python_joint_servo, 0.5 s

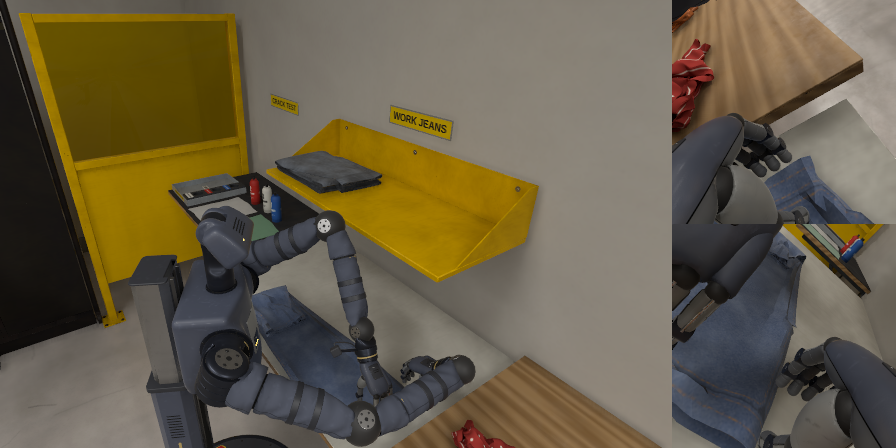R joints 69 16 -61 49 107 -94 -89, 580 -63 824, -9 15 -98, -48 86 17, 44, tips 15 17 124, 21 76 125, 4 76 125, -13 77 121, -28 79 109. L joints 123 -9 -142 101 -14 2 160, 427 -125 824, -17 -4 -98, -49 87 5, 45, tips 15 -17 124, 21 -77 125, 4 -77 125, -13 -77 121, -28 -79 109. Torso joints 596. Base. Camera 237 -944 1832, 11 89 -45, 99 -11 1
right.servo_j([1.208, 0.279, -1.059, 0.852, 1.865, -1.640, -1.557])
right.gripper.move(0.044)
right.move_thumb(0.015, 0.017, 0.124)
right.move_index(0.021, 0.076, 0.125)
right.move_middle(0.004, 0.076, 0.125)
right.move_ring(-0.013, 0.077, 0.121)
right.move_little(-0.028, 0.079, 0.109)
left.servo_j([2.149, -0.154, -2.473, 1.771, -0.245, 0.034, 2.797])
left.gripper.move(0.045)
left.move_thumb(0.015, -0.017, 0.124)
left.move_index(0.021, -0.077, 0.125)
left.move_middle(0.004, -0.077, 0.125)
left.move_ring(-0.013, -0.077, 0.121)
left.move_little(-0.028, -0.079, 0.109)
torso.move(0.596)
base.move(0.000, 0.000, 0.000)

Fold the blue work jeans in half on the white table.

right.servo_j([1.159, 0.298, -1.070, 0.885, 1.824, -1.597, -1.570])
right.gripper.move(0.038)
right.move_thumb(0.015, 0.020, 0.125)
right.move_index(0.021, 0.074, 0.125)
right.move_middle(0.004, 0.074, 0.125)
right.move_ring(-0.013, 0.075, 0.121)
right.move_little(-0.028, 0.076, 0.109)
left.servo_j([2.086, -0.243, -2.508, 1.687, -0.231, 0.016, 2.785])
left.gripper.move(0.041)
left.move_thumb(0.015, -0.019, 0.125)
left.move_index(0.021, -0.075, 0.126)
left.move_middle(0.004, -0.075, 0.125)
left.move_ring(-0.013, -0.076, 0.121)
left.move_little(-0.028, -0.078, 0.109)
